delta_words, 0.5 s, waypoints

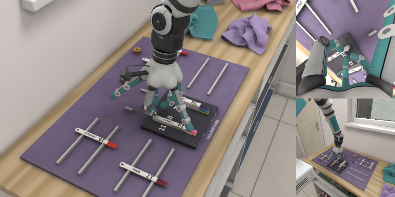R 25 649 683, -11 98 -14, 47 18 86, 23, tips 0 -19 133, 113 -37 129, 11 16 133, -12 16 133, -110 -35 132. Base. Camera 713, 0 67 74, 100 -1 0

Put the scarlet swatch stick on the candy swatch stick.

R left 175 up 3 near 33 tipaway 7 tipright 5t500499500i499500501m500501500r500500501l496499496
